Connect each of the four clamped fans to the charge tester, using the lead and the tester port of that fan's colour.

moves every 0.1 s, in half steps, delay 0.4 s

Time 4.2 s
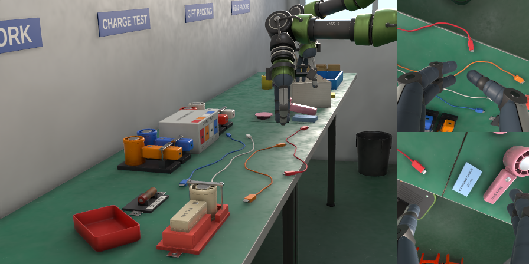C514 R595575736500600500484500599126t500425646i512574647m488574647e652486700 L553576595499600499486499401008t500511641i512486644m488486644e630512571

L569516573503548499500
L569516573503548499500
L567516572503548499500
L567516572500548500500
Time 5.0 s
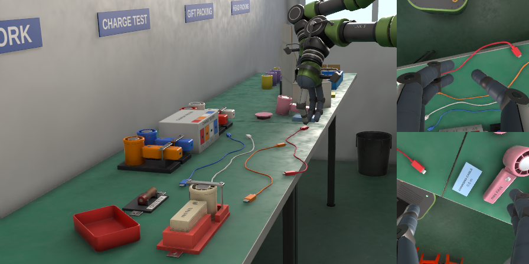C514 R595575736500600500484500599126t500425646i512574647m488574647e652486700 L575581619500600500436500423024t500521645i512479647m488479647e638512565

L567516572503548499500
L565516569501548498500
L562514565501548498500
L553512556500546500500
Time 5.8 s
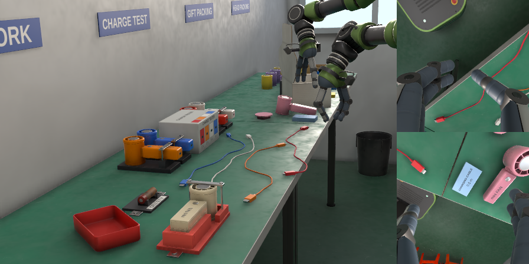C514 R595575736500600500484500599126t500425646i512574647m488574647e652486700 L596586643500600499405500468024t500521645i512479647m488479647e636512567

hold
L501500498
hold
hold
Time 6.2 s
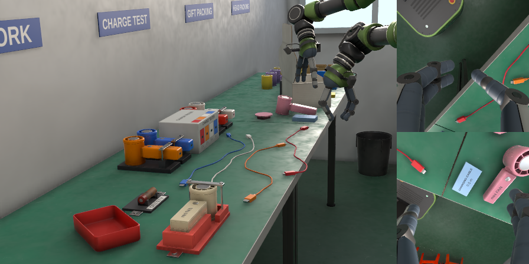C514 R595575736500600500484500599126t500425646i512574647m488574647e652486700 L601587648500600499401500483024t500521645i512479647m488479647e636512569

hold
R502496496
R503496495 L502498496
hold
hold
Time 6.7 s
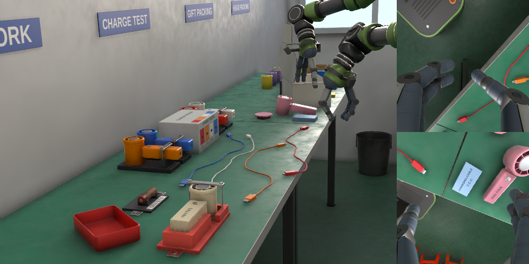C514 R595575736500600500484500599126t500425646i512574647m488574647e652486700 L601588648500600500401500484024t500521645i512479647m488479647e636512569

hold
hold
B503499502
B510498506
B519497512
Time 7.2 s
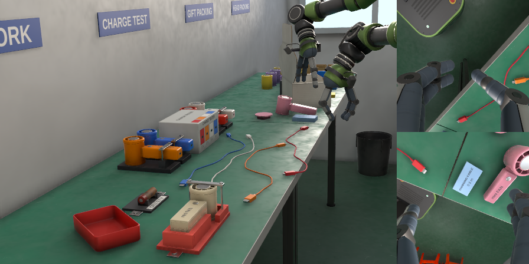C514 R595575736500600500484500599126t500425646i512574647m488574647e653487699 L601588648500600500401500484024t500521645i512479647m488479647e636512569

B529495519
R496502503 B538493525
B545492529
B549492531
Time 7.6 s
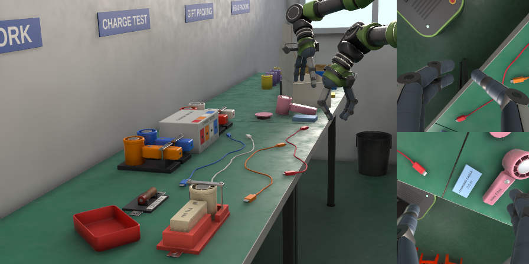C514 R593574736500600500483500598126t500425646i512574647m488574647e651487701 L599587649500600500401500483024t500521645i512479647m488479647e635512569

B552491533
B553491534
B552492534
B548492532
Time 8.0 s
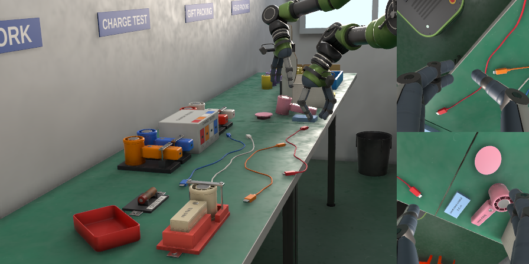C514 R570574741500600500475500597126t500425646i512574647m488574647e633486709 L583588655500600500403500476024t500521645i512479647m488479647e626512577

B544493529
B538494525
B530495520
B521496514
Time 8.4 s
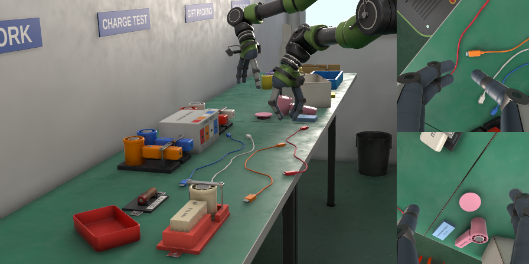C514 R540575745500600500466500594126t500425646i512574647m488574647e607487719 L562588660500600500406500466024t500521645i512479647m488479647e613512587

B511497507
hold
hold
hold
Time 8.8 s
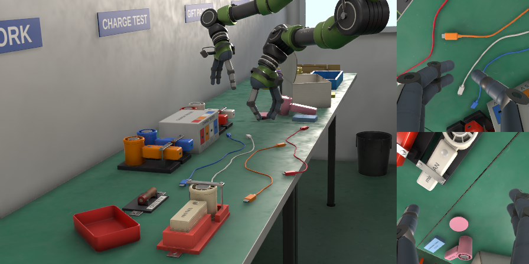C514 R519575746500600500459500591126t500425646i512574647m488574647e586487724 L547588662501600500409500460024t500521645i512479647m488479647e602512593

hold
hold
hold
hold
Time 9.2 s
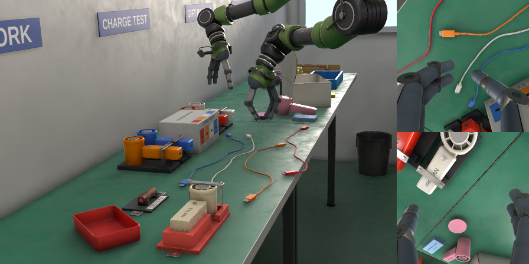C514 R518574745500600500459500591126t500425646i512574647m488574647e583488725 L546587662500600500409500459024t500521645i512479647m488479647e600512594

hold
hold
L488500516500508500500
L469502536500518500500
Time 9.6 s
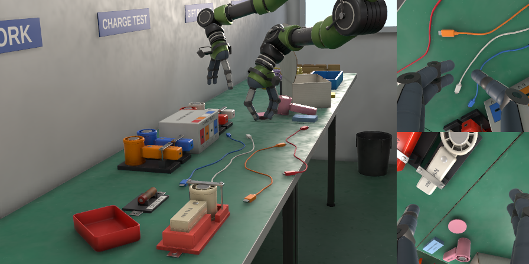C514 R517575746500600500459500591126t500425646i512574647m488574647e582487725 L546588663501600500409500459024t500521645i512479647m488479647e600512595

L445504564500530500500
L432506583502540501500
L422506593502546501500
L421506595502548501500
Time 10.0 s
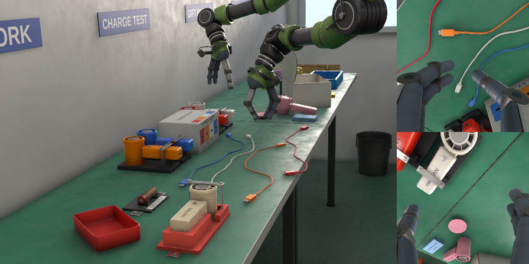C514 R518574745500600500459500591126t500425646i512574647m488574647e583487725 L545588664500600500408500461024t500521645i512479647m488479647e600512595

L427504587502548501500
L437502576501548503500
L448502562501544503500
L460502547502538501500
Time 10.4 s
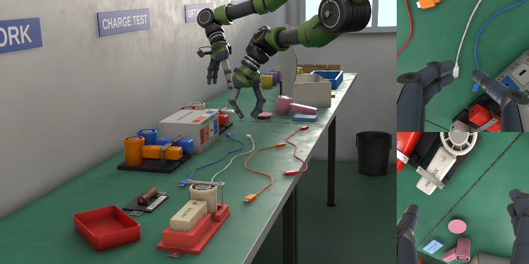C514 R517575746500600500459500591126t500425646i512574647m488574647e582487725 L534589677501600500402501482024t500521645i512479647m488479647e594511606

L475500530502526501500
hold
hold
hold
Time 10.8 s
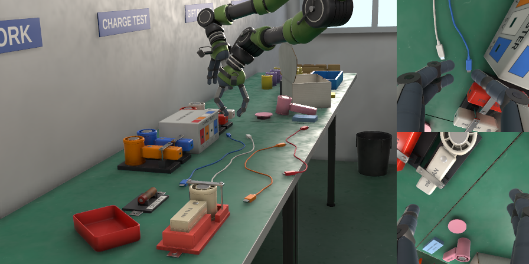C514 R518574746500600500459500591126t500425646i512574647m488574647e583487725 L523590689500600499400500508024t500521645i512479647m488479647e586507618

hold
L501518498
L501538498
L501554498
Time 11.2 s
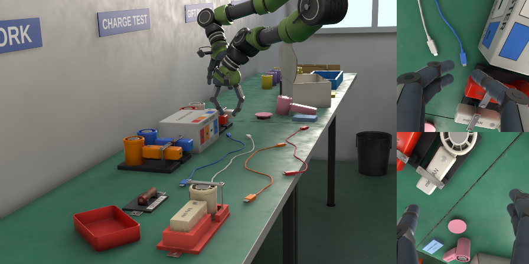C514 R517575746500600500459500591126t500425646i512574647m488574647e583487725 L521590692500600500401500517024t500521645i512479647m488479647e583506621

L502558496
L501554498
L502546496
L502530496
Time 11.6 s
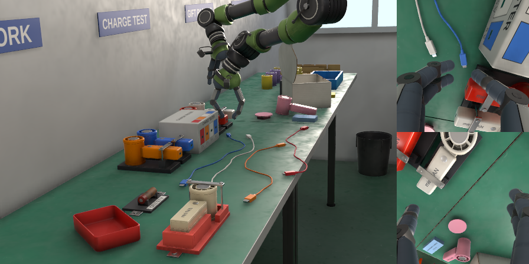C514 R518574746500600500459500591126t500425646i512574647m488574647e583487725 L521594692500600500401500517024t500521645i512479647m488479647e583506621

L502516496
hold
hold
hold
